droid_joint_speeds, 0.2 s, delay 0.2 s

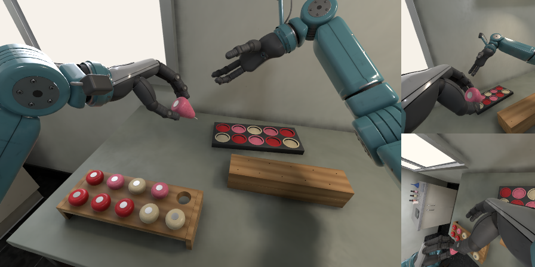R joints 90 37 -34 62 106 -96 81, 605 -200 293, -28 96 -10, 61 10 -78, 66, tips 15 7 124, 21 87 126, 4 87 125. L joints 75 14 -40 107 58 -68 44, 529 -74 255, -1 -66 -75, -79 46 -39, 33, tips 15 -19 124, 24 -68 126, 6 -67 126. Torso joints 216. Base. Head -16 38. Camera 191 -24 442, 76 -22 -61, -28 -96 0

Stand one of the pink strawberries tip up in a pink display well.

[-0.24, -0.03, 0.18, 0.11, 0.24, 0.30, 0.46, 0.31, 0.000, 0.000, 0.000, 0.000, 0.000, 0.000, 0.000, 0.000, 0.000, -0.07, -0.06, 0.06, -0.13, -0.24, 0.49, 0.43, 0.81, 0.000, 0.000, 0.000, 0.000, 0.000, 0.000, 0.000, 0.000, 0.000, -0.001, 0.000, 0.000, 0.00, 0.00, 0.00]
